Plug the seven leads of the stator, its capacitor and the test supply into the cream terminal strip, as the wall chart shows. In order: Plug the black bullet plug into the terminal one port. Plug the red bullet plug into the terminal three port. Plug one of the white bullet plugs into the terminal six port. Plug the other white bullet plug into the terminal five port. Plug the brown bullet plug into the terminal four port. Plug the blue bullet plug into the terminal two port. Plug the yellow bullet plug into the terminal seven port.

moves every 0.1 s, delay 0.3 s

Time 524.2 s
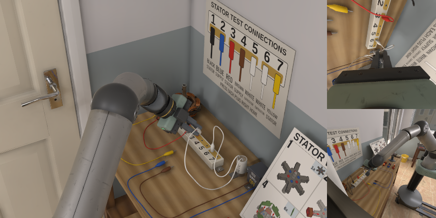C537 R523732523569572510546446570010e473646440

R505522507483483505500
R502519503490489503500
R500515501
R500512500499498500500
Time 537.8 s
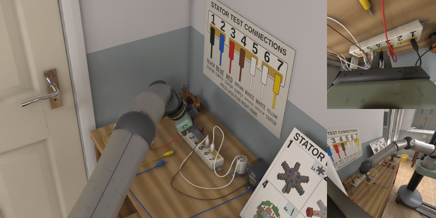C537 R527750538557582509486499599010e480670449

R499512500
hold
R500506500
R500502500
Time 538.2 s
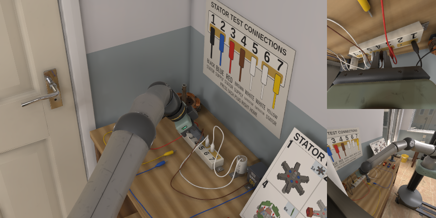C537 R527751538558581508486500599010e480672449

R500500500
R499499500
R499500500
R499501500
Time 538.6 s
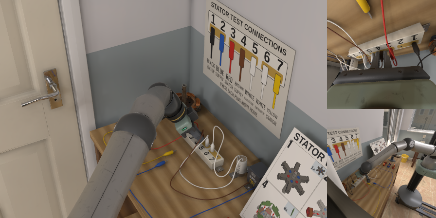C537 R527752538557582508486500599010e480672449

hold
hold
R499501500500500500511
hold
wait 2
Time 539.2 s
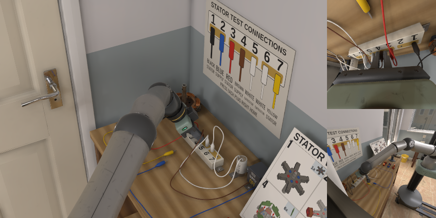C537 R527752538557582508486500599010e480672449

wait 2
R499495499
R496488499
R491477498
R488470498501501500500
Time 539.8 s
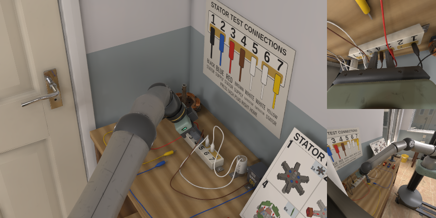C537 R526753538557582508486500599021e480672449

R487468497506506499500
R487472495511512499500
R486478493518519498500
R485486490524524497500
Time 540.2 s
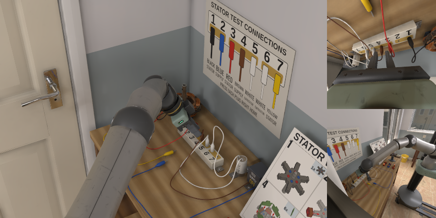C537 R523743537557582509486499599021e479665448

R483493488528526498500
R483497487531527500500
R483499487532526502500
R482500487533525503500
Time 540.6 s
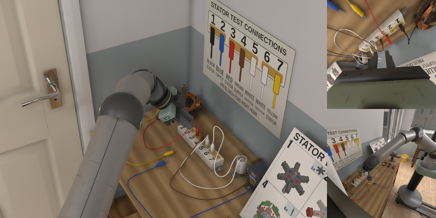C537 R517734534563577514512473596021e473652444

R482500487533525505500
R482500487533524507500
R483500487534524508500
R482500487534523510500
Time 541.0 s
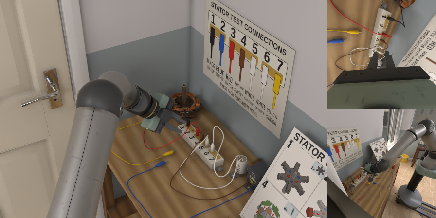C537 R509733528569569523545434561021e463642440

R482501487534522511500
R483501487534522513500
R482506487533521515500
R482512487533521516500
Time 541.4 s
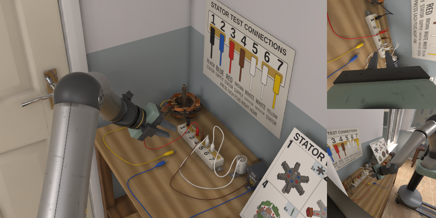C537 R502733523571563531564424510021e453636437

R482519487532521517500
R483523488530520517500
R486522489526516516500
R489520492520512513500
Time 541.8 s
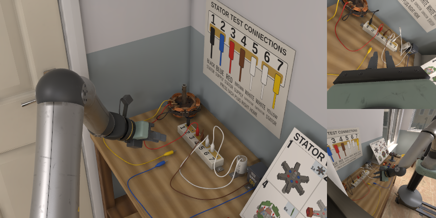C537 R493736517570559541571453447021e446632434

R494516495511508508500
R497513498505504503500
R499509499
R500505500
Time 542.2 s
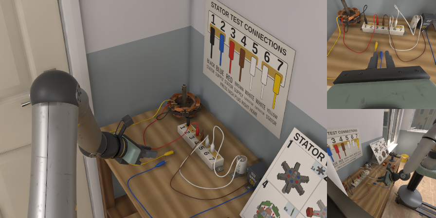C537 R486745512567558547560495421021e443635436

hold
hold
hold
R503503503
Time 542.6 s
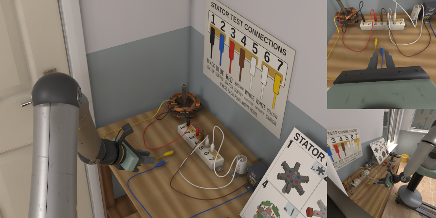C537 R486749512567557547558500418021e443637438

R508507506
R514512510500499501500
R518516513
R515518511
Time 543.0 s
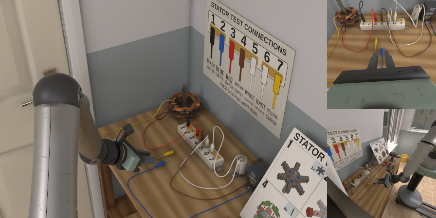C537 R487750513567557547558500418021e444638439

R510517507
R505512503
R502508501
R499503501
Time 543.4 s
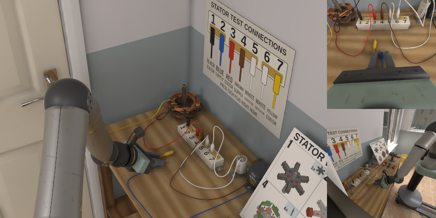C537 R493757517566558548558500419021e447644443

R499502500500499500478
hold
hold
hold
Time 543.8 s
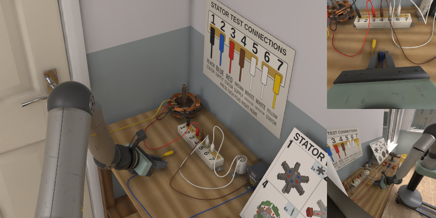C537 R494760518566558548558500419022e448647445

R499502501
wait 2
R499498501
R499493501499500500500
R500483500498499498500
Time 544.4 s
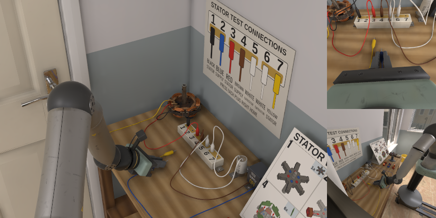C537 R494760518566557548559500419010e448647445

R500474500496497497500
R501469499489493493500
R503467500482488488500
R505468503477484485500
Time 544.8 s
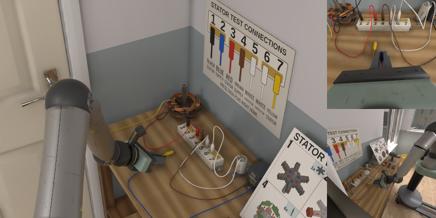C537 R494755518566558548560497420010e447645444

R508471507474481483500
R511479511472480483500
R514486515471480484500
R514492517471479485500
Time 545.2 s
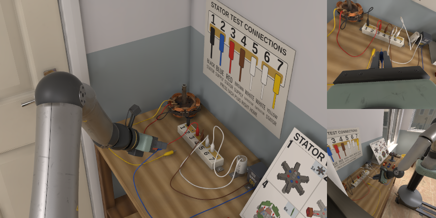C537 R496741519568559544571464439010e445636437

R514495517471478486500
R514496517470478487500
R514496518470478488500
R514497518470477489500
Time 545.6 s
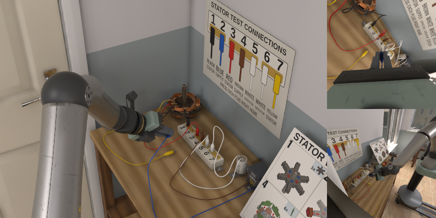C537 R501735524569561540571433479010e448636437

R514497519471477490500
R514497520471476491500
R514497520471475492500
R514497520471474493500
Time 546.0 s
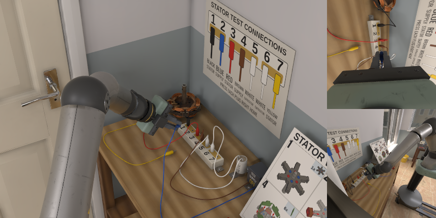C537 R507733532568565534556424535010e457641440

R513499521471474494500
R513504521472474495500
R512510520473473497500
R510517516475473498500
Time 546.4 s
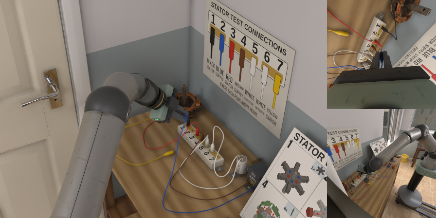C537 R513732541564572528526446580010e467650444

R507522512478476499500
R504522507484482499500
R501520503491489499500
R500515501496494499500
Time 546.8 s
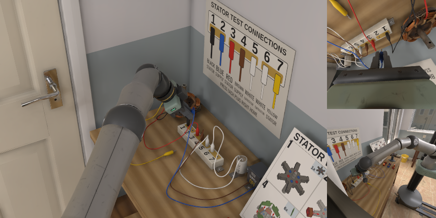C537 R518736549557579521487483598010e474667450

R499512501
R499508500
R500504500
hold
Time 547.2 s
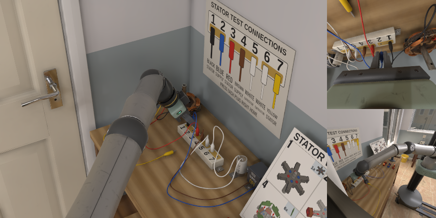C537 R520745551554582518469500595010e475678453

R500501500
hold
hold
hold
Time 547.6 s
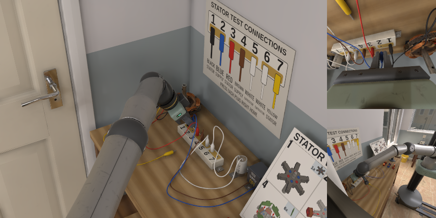C537 R519748551554582518468500595010e475679453

R500501500
R500503500
R500505500
R501505500
R501505499
R500505499
R500505500
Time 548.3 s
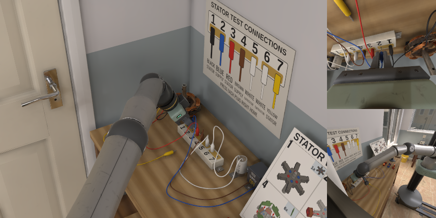C537 R519749551554582518468500595010e475680453

R500506500
R500507500
R500508500
R500509500
